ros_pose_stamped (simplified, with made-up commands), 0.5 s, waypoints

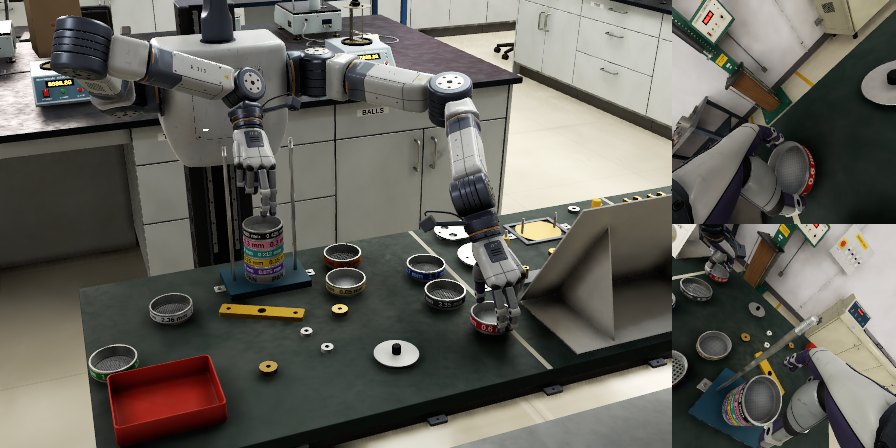R 410 -1 189, 1 -8 -100, 100 2 0, 96, tips 15 -9 124, 24 103 125, 6 103 125, -10 41 66, -22 39 59. L 726 354 36, 0 9 -100, -100 0 0, 74, tips 16 -4 125, 24 -93 126, 6 -92 125, -10 -42 56, -22 -41 51. Base. Camera 1772 -300 800, -85 29 -43, 32 95 -1
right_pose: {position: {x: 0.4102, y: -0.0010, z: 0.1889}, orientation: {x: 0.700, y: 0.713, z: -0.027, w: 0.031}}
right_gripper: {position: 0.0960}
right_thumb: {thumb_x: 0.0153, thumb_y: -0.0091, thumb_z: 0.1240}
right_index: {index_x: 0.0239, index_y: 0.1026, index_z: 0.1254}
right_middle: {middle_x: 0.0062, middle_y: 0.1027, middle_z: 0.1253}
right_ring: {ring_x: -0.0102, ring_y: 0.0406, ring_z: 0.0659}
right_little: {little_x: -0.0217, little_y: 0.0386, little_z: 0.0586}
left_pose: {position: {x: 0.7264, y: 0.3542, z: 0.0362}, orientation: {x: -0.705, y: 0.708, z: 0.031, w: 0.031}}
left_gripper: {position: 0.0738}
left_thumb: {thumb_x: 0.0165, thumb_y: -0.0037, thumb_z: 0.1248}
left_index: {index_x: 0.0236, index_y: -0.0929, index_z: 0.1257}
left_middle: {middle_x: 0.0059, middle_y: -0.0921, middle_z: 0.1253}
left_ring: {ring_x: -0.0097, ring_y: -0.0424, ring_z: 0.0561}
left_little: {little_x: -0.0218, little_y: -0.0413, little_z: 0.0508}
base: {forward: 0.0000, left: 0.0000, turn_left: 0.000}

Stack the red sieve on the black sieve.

right_pose: {position: {x: 0.4296, y: -0.0110, z: 0.2862}, orientation: {x: 0.720, y: 0.693, z: -0.030, w: 0.028}}
right_thumb: {thumb_x: 0.0152, thumb_y: -0.0091, thumb_z: 0.1241}
right_index: {index_x: 0.0241, index_y: 0.1017, index_z: 0.1253}
right_ring: {ring_x: -0.0102, ring_y: 0.0400, ring_z: 0.0658}
right_little: {little_x: -0.0210, little_y: 0.0389, little_z: 0.0589}
left_pose: {position: {x: 0.6893, y: 0.3058, z: 0.1508}, orientation: {x: -0.705, y: 0.708, z: 0.031, w: 0.031}}
left_gripper: {position: 0.0588}
left_thumb: {thumb_x: 0.0155, thumb_y: -0.0247, thumb_z: 0.1238}
left_index: {index_x: 0.0232, index_y: -0.0823, index_z: 0.1259}
left_middle: {middle_x: 0.0060, middle_y: -0.0815, middle_z: 0.1244}
left_ring: {ring_x: -0.0107, ring_y: -0.0434, ring_z: 0.0561}
left_little: {little_x: -0.0215, little_y: -0.0414, little_z: 0.0508}
base: {forward: 0.0000, left: 0.0001, turn_left: 0.000}
